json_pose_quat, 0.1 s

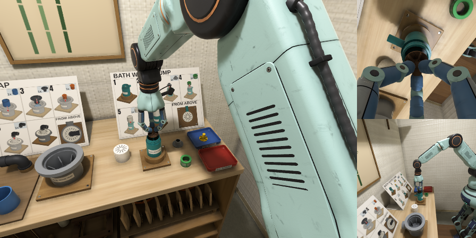R 538 -40 161, 0 -1 -100, -95 31 0, 7, tips 0 -11 146, 11 5 146, -10 6 146. Base. Camera 64 162 550, 69 -45 -57, -53 -85 3
{"arm": {"position": [0.538, -0.040, 0.161], "rotation": [0.004, 0.586, -0.810, 0.004], "gripper": 0.007, "thumb": [0.000, -0.011, 0.146], "index": [0.011, 0.005, 0.146], "middle": [-0.010, 0.006, 0.146]}, "base": [0.000, 0.000, 0.000]}

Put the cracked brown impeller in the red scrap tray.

{"arm": {"position": [0.530, -0.053, 0.160], "rotation": [0.004, 0.572, -0.821, 0.004], "gripper": 0.012, "thumb": [0.000, 0.009, 0.134], "index": [-0.013, -0.008, 0.128], "middle": [0.015, -0.009, 0.127]}}
